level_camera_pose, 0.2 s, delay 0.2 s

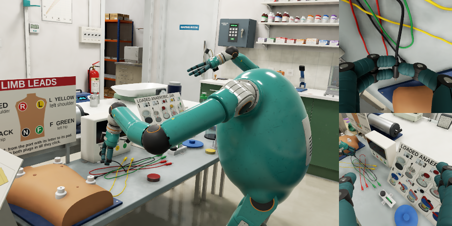R 137 140 1671, -85 50 -14, -16 0 99, 126, tips 0 -75 146, 12 74 147, -12 74 147. L -236 491 1220, -22 97 12, 26 18 -95, 4, tips 0 12 130, 12 -8 129, -12 -10 130. Base. Camera 558, 1 21 98, 100 -6 0
R534535668415550486484500599126t500500500i500500500m500500500 L441623555478597512526518405004t500500500i500500500m500500500 B500500500

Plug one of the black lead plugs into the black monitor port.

L443622564482596523498523403000t500486490i500510495m500513493
